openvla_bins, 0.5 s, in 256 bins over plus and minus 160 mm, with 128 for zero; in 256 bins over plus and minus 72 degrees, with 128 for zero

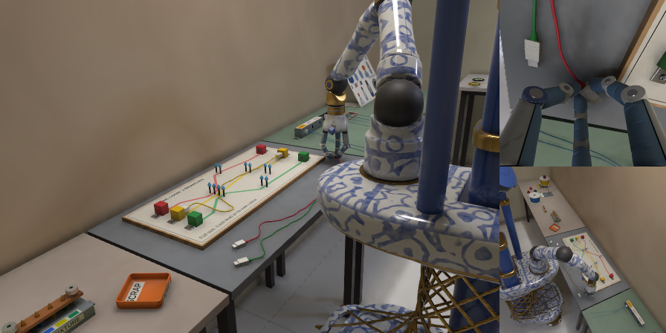R 303 -43 1458, 7 93 37, -65 -24 72, 11, tips 0 -11 145, 16 9 147, -11 3 144. Base. Camera 547, -6 -93 -37

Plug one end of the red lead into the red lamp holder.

67 83 110 126 132 150 0 128 128 128 128 128 128 128 128 128 128 128 128
